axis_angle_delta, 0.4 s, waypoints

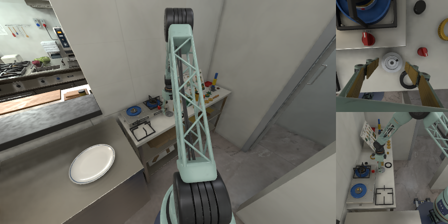R 590 -588 43, 0 0 -100, -43 -90 0, 102. Base. Camera 33 142 758, 48 -62 -62, -79 -62 0

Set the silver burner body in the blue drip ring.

position: -0.1 0.0 -1.7; rotation: -0.61 -0.79 -0.09 0.2
base: 0.0 0.0 0.0
